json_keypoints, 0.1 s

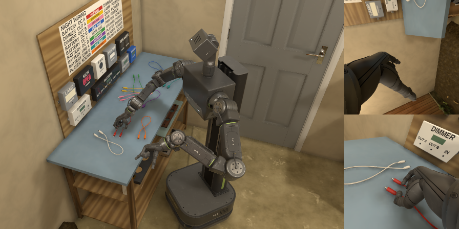R 485 -256 795, 18 33 -93, 85 -52 -2, 10, tips 15 24 90, 15 56 91, 5 36 62, -8 34 55, -18 33 50. L 520 239 1011, 71 41 -57, -50 87 0, 61, tips 13 11 103, 13 -89 104, 5 -37 62, -9 -33 56, -18 -33 51. Base. Camera 862 1162 2120, -36 -68 -64, -90 44 3
{"right": {"points": [464.0, -295.0, 906.8, 472.7, -247.8, 795.8, 497.9, -263.3, 795.1], "thumb": [14.7, 23.8, 90.0], "index": [14.8, 55.5, 91.2], "middle": [5.1, 36.5, 62.2], "ring": [-8.4, 33.6, 55.4], "little": [-18.0, 33.0, 49.6]}, "left": {"points": [435.2, 189.5, 1079.7, 500.0, 273.8, 1010.8, 540.4, 203.8, 1010.7], "thumb": [12.7, 10.6, 103.2], "index": [12.9, -88.9, 103.9], "middle": [5.3, -36.7, 62.4], "ring": [-8.6, -33.4, 55.8], "little": [-18.1, -33.0, 50.6]}, "base": [0.0, 0.0, 0.000]}

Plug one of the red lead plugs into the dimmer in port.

{"right": {"points": [464.3, -283.8, 884.2, 477.6, -237.6, 773.2, 501.6, -255.0, 772.8], "thumb": [14.9, 23.6, 90.3], "index": [14.8, 55.6, 91.2], "middle": [5.1, 36.5, 62.7], "ring": [-8.5, 34.0, 55.4], "little": [-17.5, 32.3, 50.5]}, "left": {"points": [435.3, 189.6, 1079.8, 500.1, 273.7, 1010.8, 540.4, 203.8, 1010.7], "thumb": [12.6, 10.3, 103.3], "index": [13.4, -89.1, 104.2], "middle": [4.9, -36.4, 63.1], "ring": [-8.6, -33.4, 55.6], "little": [-17.6, -32.6, 51.4]}, "base": [0.2, 0.1, 0.001]}
